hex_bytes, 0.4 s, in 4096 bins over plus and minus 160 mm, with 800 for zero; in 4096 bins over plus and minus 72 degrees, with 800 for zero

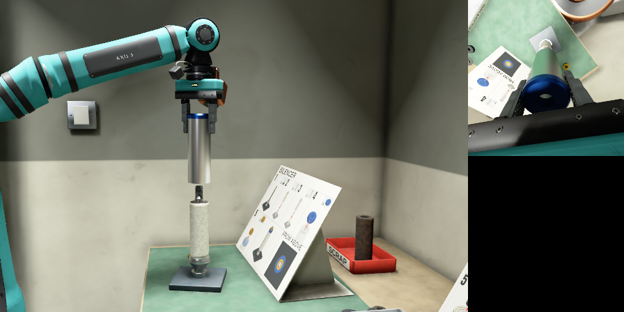R -87 52 1095, 0 100 0, -93 0 37, 58. Camera 1268, 0 11 99, 100 -1 0

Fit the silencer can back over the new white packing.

8067F789F8008008008FD
